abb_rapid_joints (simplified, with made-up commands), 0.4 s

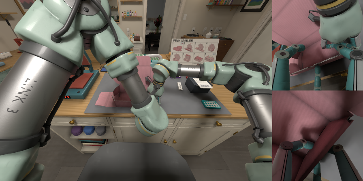R joints 99 29 -99 103 -115 92 -46, 509 -95 874, 10 8 -99, 4 -100 -8, 8, tips 0 -19 132, -2 2 132, -12 5 131. L joints 130 -14 -124 131 -151 101 27, 457 -22 957, 86 8 -50, 4 -99 -9, 88, tips 0 58 147, 41 -24 146, -44 -25 147. Torso joints 266. Base. Head 1 41. Camera 109 0 1309, 75 1 -66, 2 -100 0
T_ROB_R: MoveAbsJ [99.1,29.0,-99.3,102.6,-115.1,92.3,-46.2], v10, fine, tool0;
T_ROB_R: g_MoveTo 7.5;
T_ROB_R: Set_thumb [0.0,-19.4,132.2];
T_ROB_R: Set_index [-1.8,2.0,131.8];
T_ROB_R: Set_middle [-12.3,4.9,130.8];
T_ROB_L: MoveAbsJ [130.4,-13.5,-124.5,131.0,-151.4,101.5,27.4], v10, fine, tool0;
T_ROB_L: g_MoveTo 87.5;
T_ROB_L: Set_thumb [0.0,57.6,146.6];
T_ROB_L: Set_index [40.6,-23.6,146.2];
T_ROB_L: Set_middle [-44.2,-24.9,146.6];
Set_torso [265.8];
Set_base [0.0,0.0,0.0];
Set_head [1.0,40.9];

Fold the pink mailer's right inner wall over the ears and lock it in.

T_ROB_R: MoveAbsJ [99.0,29.1,-99.3,102.6,-115.2,92.2,-46.2], v10, fine, tool0;
T_ROB_R: g_MoveTo 0.0;
T_ROB_R: Set_thumb [0.0,-11.7,127.8];
T_ROB_R: Set_index [-9.7,-5.7,123.5];
T_ROB_R: Set_middle [-2.5,1.3,124.9];
T_ROB_L: MoveAbsJ [130.1,-9.0,-123.8,133.3,-152.5,98.8,27.5], v50, fine, tool0;
T_ROB_L: g_MoveTo 112.1;
T_ROB_L: Set_thumb [0.0,65.9,146.6];
T_ROB_L: Set_index [56.6,-32.5,146.4];
T_ROB_L: Set_middle [-56.6,-32.4,146.8];
Set_base [0.0,0.1,0.0];
